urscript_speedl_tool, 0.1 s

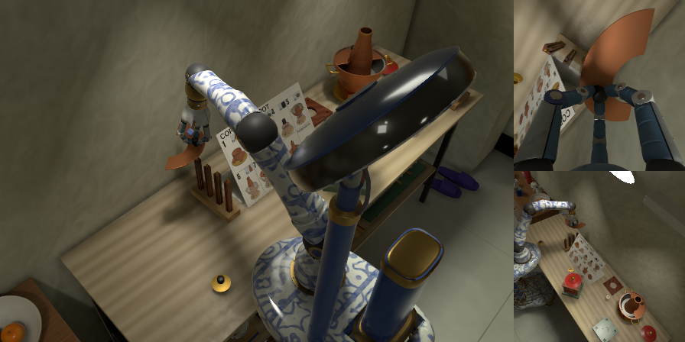R -197 1026 1090, -14 99 2, -80 -12 59, 17, tips 0 -16 145, 15 9 145, -13 8 145. Base. Camera 1339, 0 73 68, 100 0 0

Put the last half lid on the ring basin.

speedl(in_tool([-0.259, -0.019, -0.092, -0.14, -0.18, 0.78]), a=5)
rq_move(231)
set_thumb([0.000, 0.000, 0.000])
set_index([0.000, 0.000, 0.000])
set_middle([0.000, 0.000, 0.000])
set_base([0.000, 0.000, 0.00])
